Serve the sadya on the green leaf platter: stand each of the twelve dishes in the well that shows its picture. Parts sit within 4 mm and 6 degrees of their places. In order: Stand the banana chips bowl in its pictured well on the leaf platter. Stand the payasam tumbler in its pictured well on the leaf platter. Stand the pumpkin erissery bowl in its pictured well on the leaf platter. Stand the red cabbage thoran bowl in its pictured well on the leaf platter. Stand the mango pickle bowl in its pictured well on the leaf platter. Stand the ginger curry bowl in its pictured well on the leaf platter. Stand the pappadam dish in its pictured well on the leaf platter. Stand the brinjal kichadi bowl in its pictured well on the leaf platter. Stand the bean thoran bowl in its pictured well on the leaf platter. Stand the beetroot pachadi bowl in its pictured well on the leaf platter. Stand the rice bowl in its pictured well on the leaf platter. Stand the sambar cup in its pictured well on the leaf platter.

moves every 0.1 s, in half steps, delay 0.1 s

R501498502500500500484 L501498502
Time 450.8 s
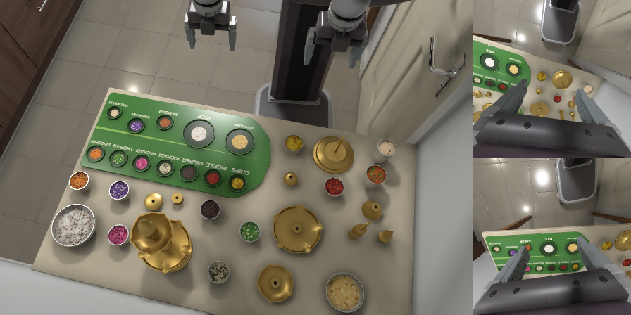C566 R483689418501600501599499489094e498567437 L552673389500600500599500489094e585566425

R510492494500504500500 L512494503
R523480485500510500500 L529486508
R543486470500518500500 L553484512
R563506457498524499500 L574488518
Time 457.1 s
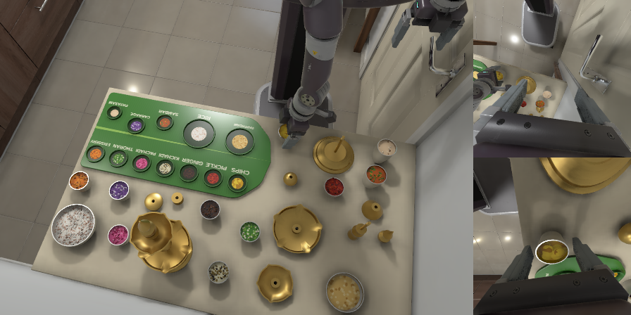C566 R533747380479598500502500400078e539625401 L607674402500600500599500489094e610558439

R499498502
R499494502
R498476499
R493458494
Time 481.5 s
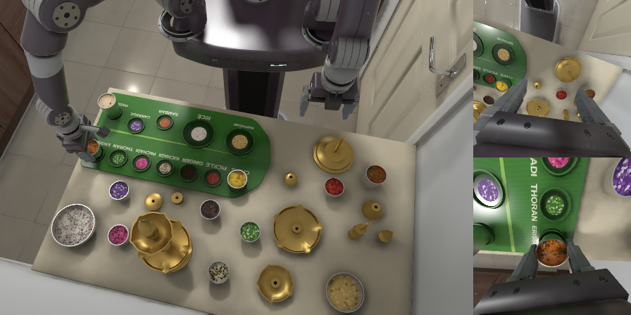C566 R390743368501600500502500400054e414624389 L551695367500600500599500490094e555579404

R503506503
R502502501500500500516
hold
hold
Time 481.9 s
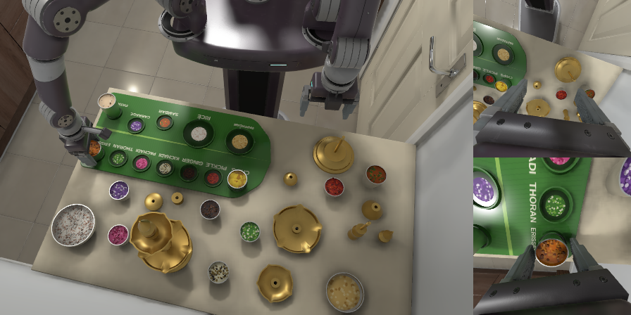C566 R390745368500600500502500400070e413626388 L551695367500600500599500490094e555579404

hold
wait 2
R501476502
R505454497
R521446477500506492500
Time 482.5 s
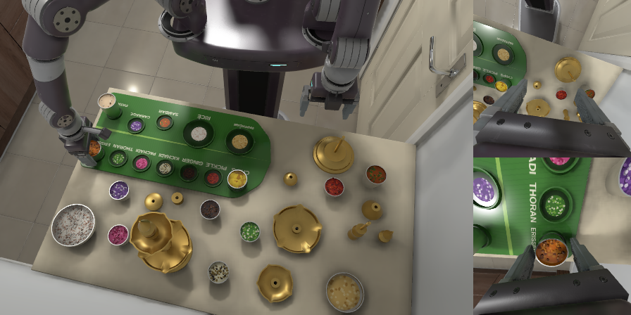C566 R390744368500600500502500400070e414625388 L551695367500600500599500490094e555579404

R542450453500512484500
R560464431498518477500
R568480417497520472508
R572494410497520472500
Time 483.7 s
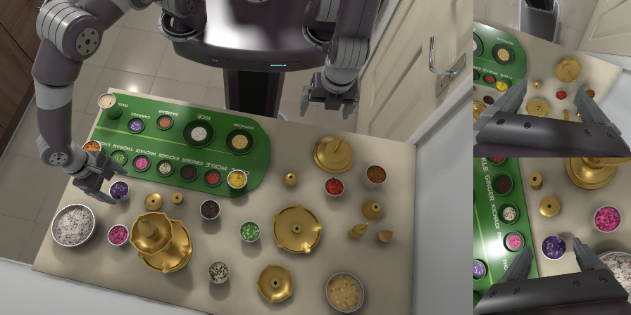C566 R415736336532594493477500403078e422628375 L551695367500600500599500490094e555579405

R501498502
hold
hold
R499516502
R499534502
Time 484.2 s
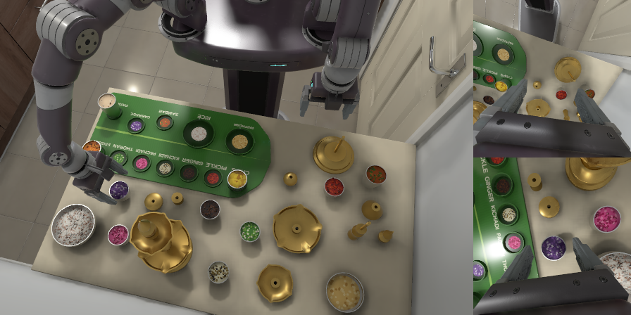C566 R415736336533594492477500403078e422628375 L551695367500600500599500490094e555579404

R499544502
R499540502
R499530502
R501518502
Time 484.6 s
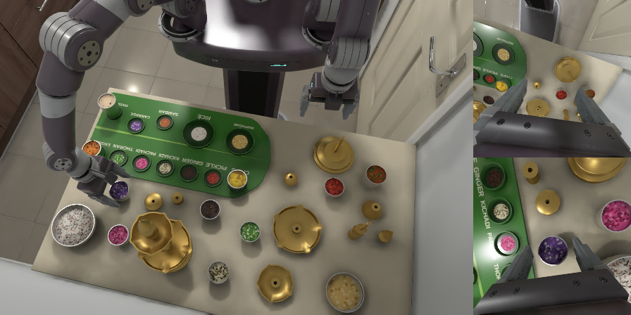C566 R414744336533594492477500403078e420635374 L551695367500600500599500490094e555579404

hold
R502500501
hold
R502498501500500500466
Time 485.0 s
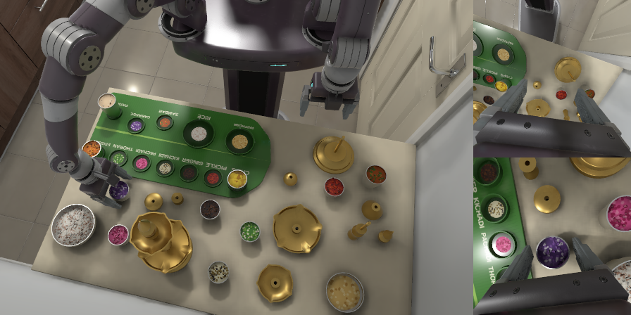C566 R414747336533594492476500403078e420637373 L551695367500600500599500490094e555579405

hold
hold
hold
R501484502
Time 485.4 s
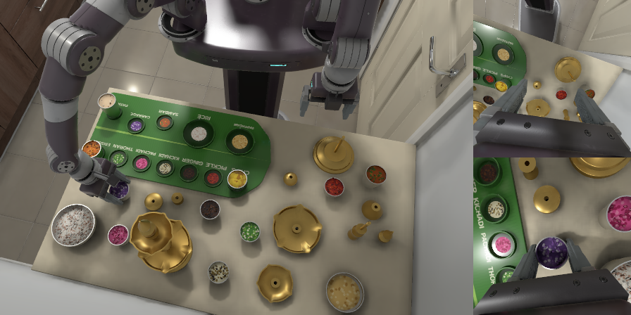C566 R415747336533594492476500403055e420637373 L551695367500600500599500490094e555579404

R501462504
R501450527
R504456563
R506466593500500500500
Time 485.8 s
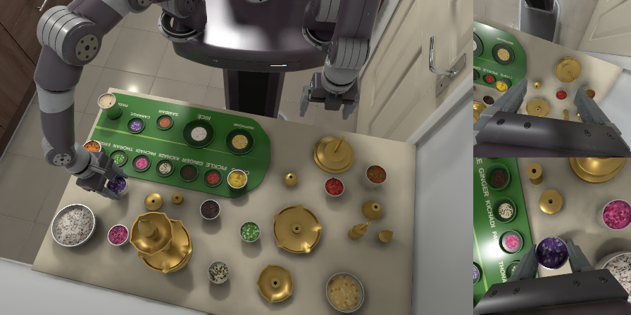C566 R415740339533594492476500403055e420631375 L551695367500600500599500490094e555579405

R506476609
R505482618
R505484619
R507486620
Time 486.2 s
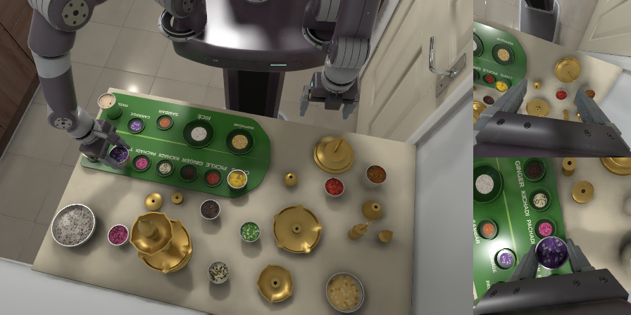C566 R415736361533594491476499403055e419621386 L551695367500600500599500490094e555579404

R507488620
R508492610
R505496595
R504500569
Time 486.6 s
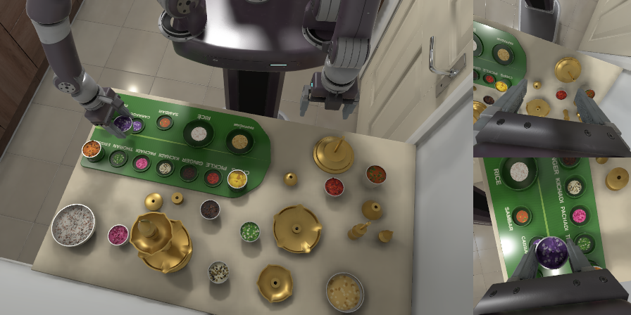C566 R416734384533594491476499403055e416614400 L551695367500600500599500490094e555579404

R504500540
R503500519
hold
hold
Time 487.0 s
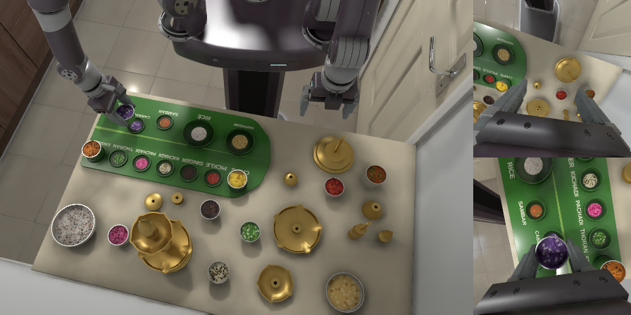C566 R417734392533594491476499403055e415613405 L551695367500600500599500490094e555579404

hold
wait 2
R511516499
R520534495
R520544495
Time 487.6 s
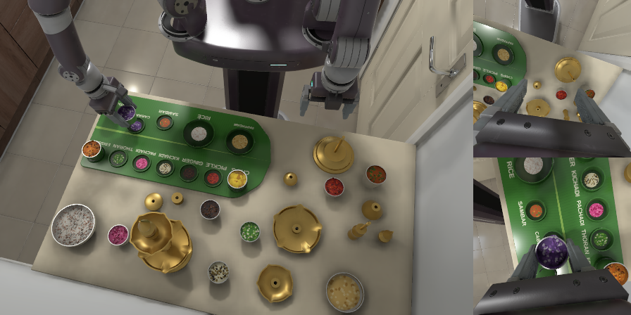C566 R418736391533594492476500403055e415614405 L551695367500600500599500490094e555579404

R513540497
R506530500
R502518501
R501508502
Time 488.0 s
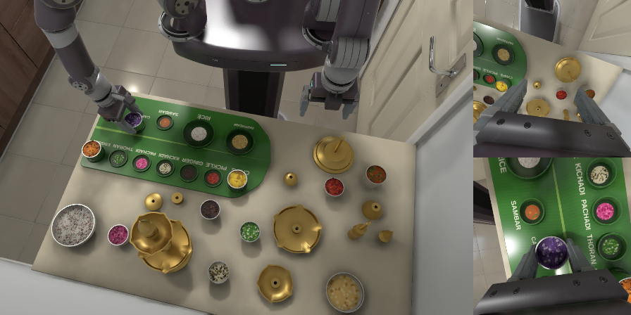C566 R420744390533594492476500403055e413622402 L551695367500600500599500490094e555579404

R501504502500500500516
hold
hold
hold
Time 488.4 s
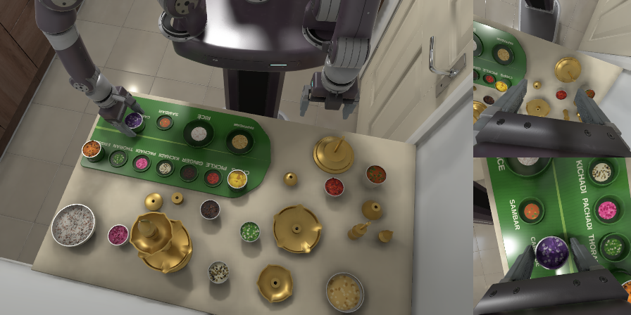C566 R420745391533594492476500403071e412623402 L551695367500600500599500490094e555579404

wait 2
R502478501 L503486497498508499484
R500456500499498502500 L507476489498516501500
R499436504500490506500 L516478473496522501500
R496426507502482509500 L522492458496528501500
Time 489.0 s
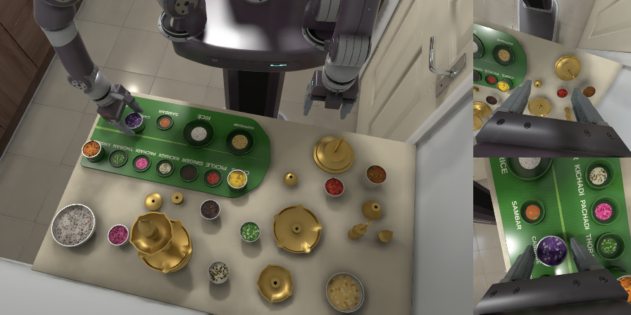C566 R420741390533594492477500403071e414619403 L551693366500600499599500484078e556578407

R489422509503474513500 L524512450495532503500
R482420514502470515500 L522530448493536502500
R474420518502468515500 L521544454493536502500
R470420521502468515500 L517552461493536502500
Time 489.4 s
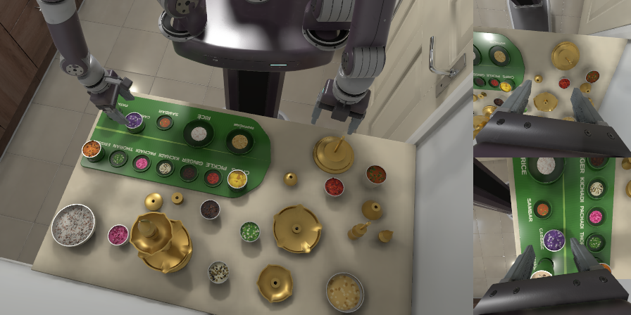C566 R418726393525597497493499400071e422605406 L556695357498600496593500463078e557580399

R467422524502468517500 L515556467493536502500e514536440
R466422526500468516500e531472523 L515556469493536502500e515540444
R464422527500468516500e516470517 L514558471493536504500e517544446
R464424527498470516500 L512558470493536504500
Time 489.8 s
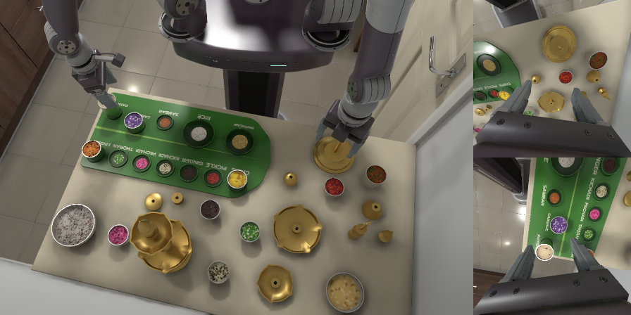C566 R411710397514599502516499401071e432593413 L559706349494600493580500440078e560588386

R466432526496472515500 L512560470495536505500
R468440525496474514500 L514560473495536505500
R474452520499480510500 L513560475495536505500
R481468516500486506500 L511560474495536505500
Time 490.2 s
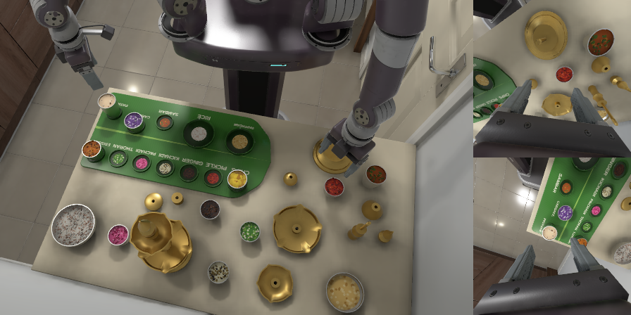C566 R404696402503600500535499406071e440584420 L561718343489599492562501422078e564598375

R490484508 L509560473497536505500
R497494503 L509558473497534505500
L508550477497530505500
L507540483497524505500
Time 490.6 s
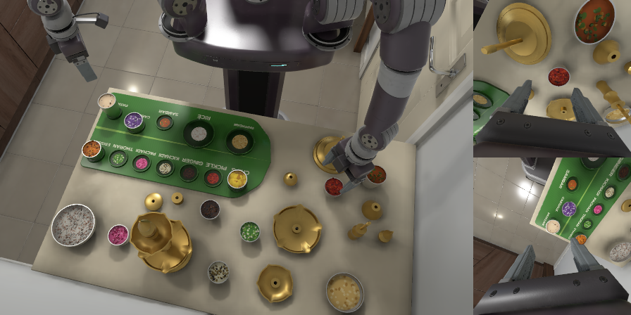C566 R401692404500600500541500409071e443582422 L563731337483598493540501408078e568611368

L505524491497514503500
R501500502499498502500 L503512497498508501500
hold
R499498502500500500500
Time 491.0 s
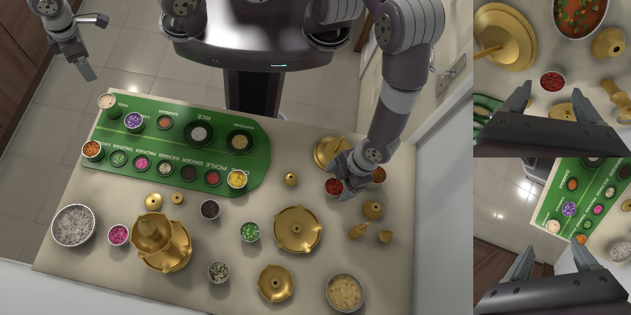C566 R401692404500600500541500409071e443582422 L564737334480598494528500404078e570617365

R499498502
hold
hold
hold
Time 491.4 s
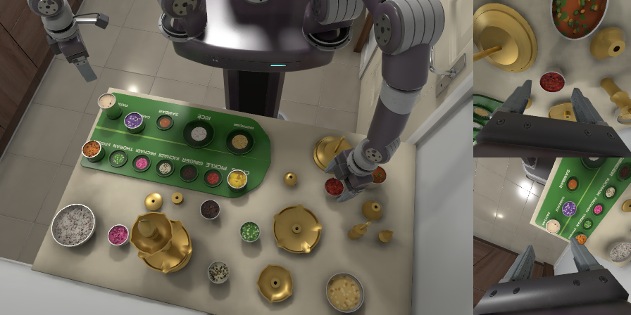C566 R401692404500600500541500409071e443582422 L564737334480598494528500404078e570617365

hold
R499498502
hold
R499500502
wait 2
L498516501
L496532501
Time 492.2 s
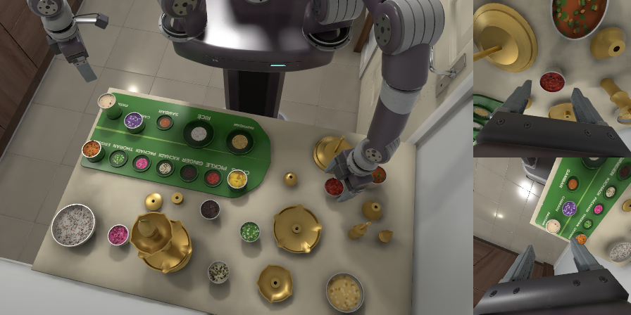C566 R401692404500600500541500409071e443583422 L564737334480598494528500404078e570617365

L498540501501500498500
L499538502
L499530502
L499516502
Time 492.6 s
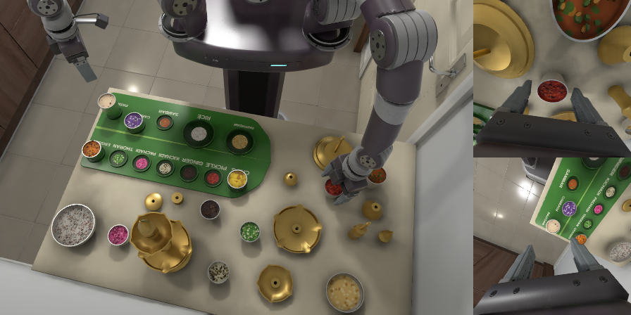C566 R401692404500600500541500409071e443583422 L564746334481598495528500404078e570624362

L499506502
hold
hold
L502498501500500500466
hold
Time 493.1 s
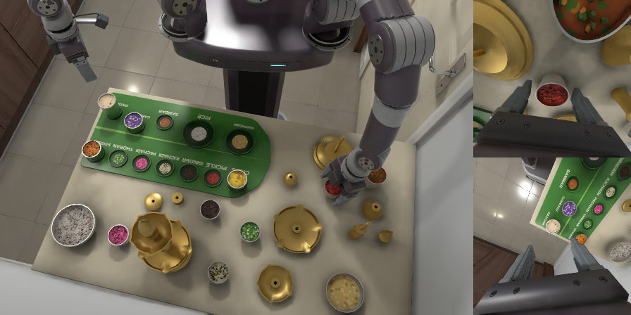C566 R401692404500600500541500409071e443583422 L564747334481598494528500404078e570626361

hold
hold
L499496502
L499476502
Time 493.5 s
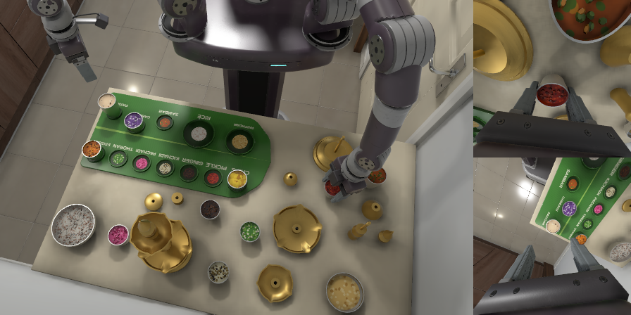C566 R401692404500600500541500409071e443583422 L564747334481598495528500404054e570626361

L495454503
L469442506500504500500
L439442510500508500500
L411452513500510500500
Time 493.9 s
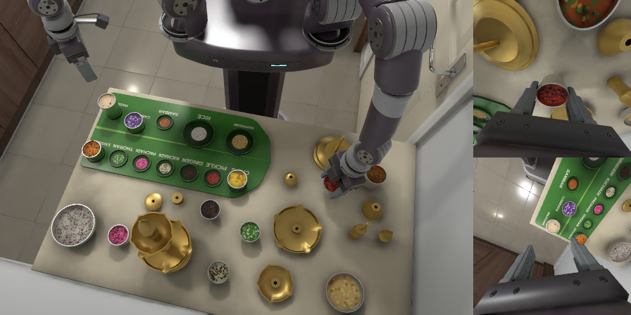C566 R401692404500600500541501409071e443583422 L560738335481598495527500404054e568619364

L396468515499510502500
R499498502 L388480517501510502500
L388486517501510502500
L388490515499510502500
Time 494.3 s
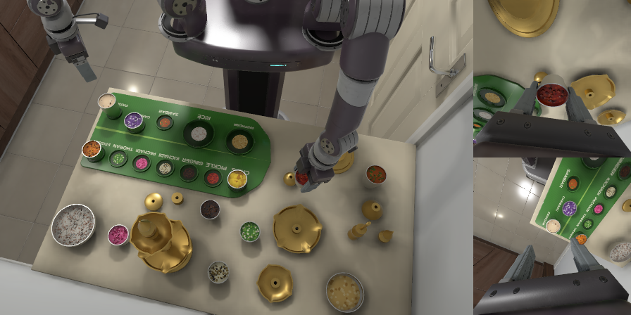C566 R401692404500600500541501409071e443583422 L538732337481598496520500402054e554612367

L386492517499510502500
L388492517499508502500
L386490517499510502500
Re505506503 L386488515499510502500e425498502
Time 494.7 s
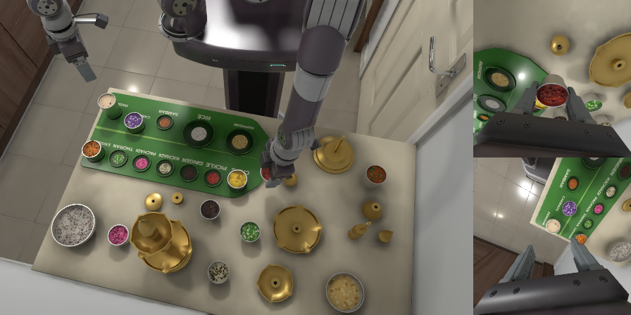C566 R401692404500600500541501409071e443583422 L515731341481598497514500401054e539611369

L386490515501510502500e428500505
L386496515501510502500
L391502514499510502500
L407514514499508502500
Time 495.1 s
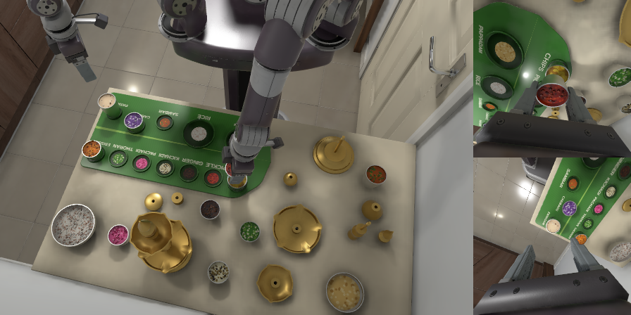C566 R401692404500600500541500409071e443583422 L491730344481598499506500400054e524612371

L429522510499506502500
L457520505
L481514503499502502500
L495506503
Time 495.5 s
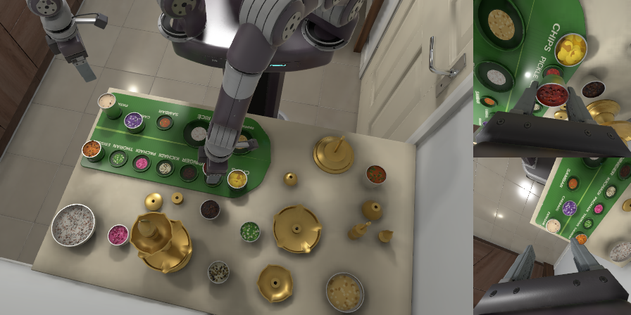C566 R401692404500600500541500409071e444583422 L478734345480598499503500400054e514617372

hold
hold
hold
hold
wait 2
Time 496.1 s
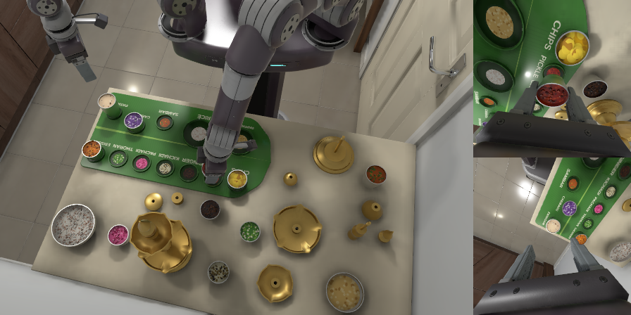C566 R401692404500600500541500409071e443583422 L478734345480598499502500400054e513618372

L504498499
hold
L504498501
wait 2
L499516502
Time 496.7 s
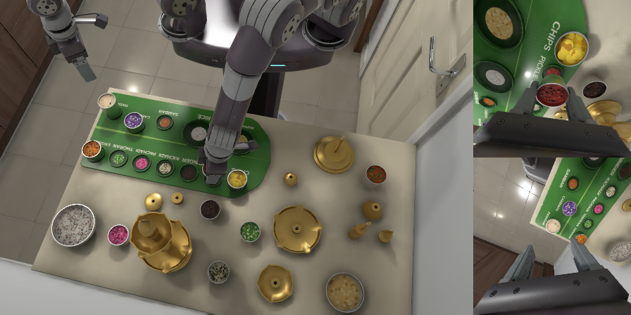C566 R401692404500600500541500409071e443583422 L478734345480598499502500400054e513618372

L498534501502500501500
L498542501
L500538500
L502528501
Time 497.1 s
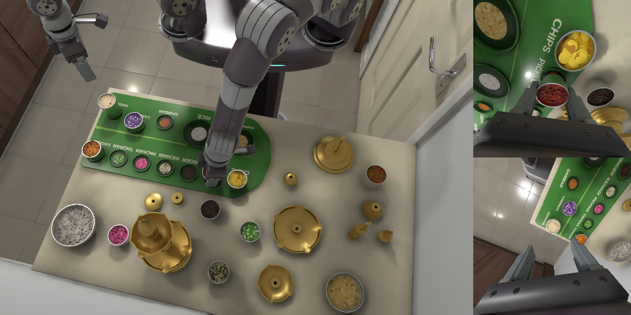C566 R401692404500600500541500409071e443583423 L477741345480598501502501400054e512623370

L501518502499500502500
L501506502
L501504502500500500516
hold
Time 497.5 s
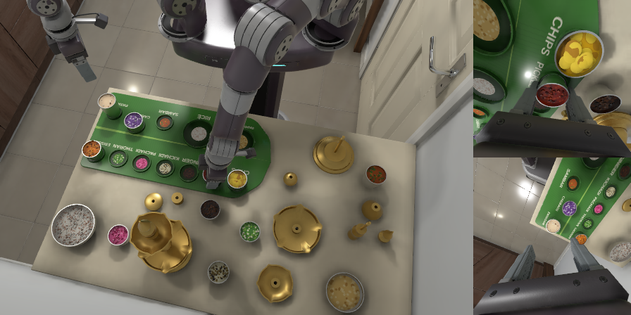C566 R401692404500600500541500409071e443583422 L477745345479598500502501400054e511627369

hold
hold
hold
hold
L504480501
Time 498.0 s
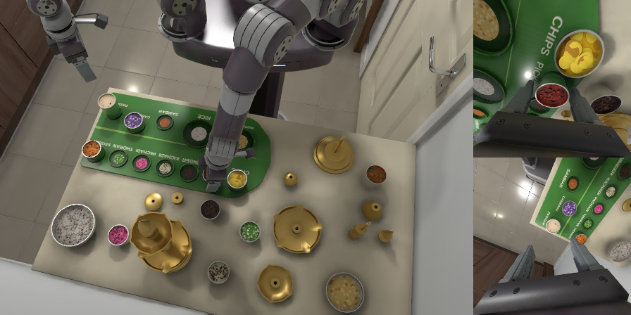C566 R401692404500600500541500409071e443583422 L477745345480598501502501400070e511628369

L502460501
L502440492499494496500
L503434482500488492500
L501444457501484488500
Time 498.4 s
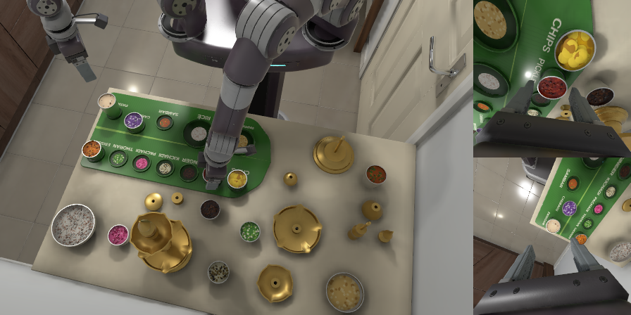C566 R401692404500600500541500409071e443583422 L477739345480598500504501400070e512622371

L499464434500480484508
L502496418501478482500
L502520418500480484500
L502532430502482486500
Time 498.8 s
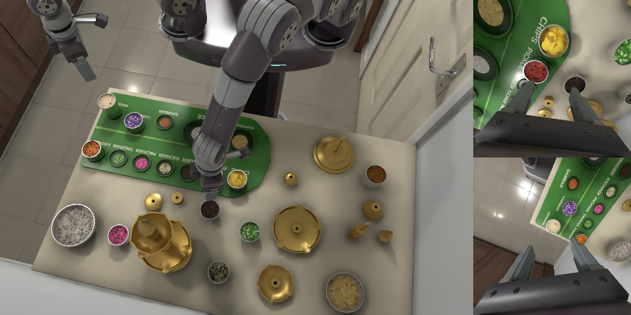C566 R401692404500600500541500409071e443583422 L477731332491600499517500401070e512621368

L502528447501486490500
L501518467500490494500
L500508484
L501502496
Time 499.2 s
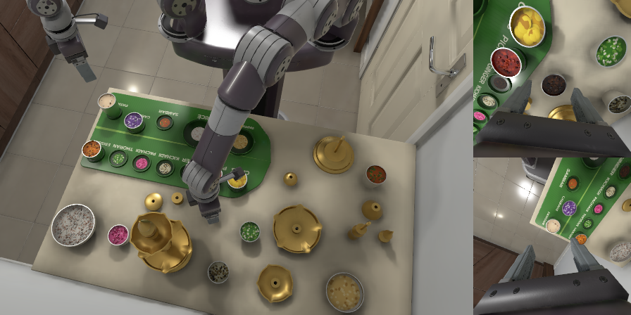C566 R401692404500600500541500409071e444583423 L477737320499600500527500404078e510634362

L502500501500500500500
hold
hold
hold
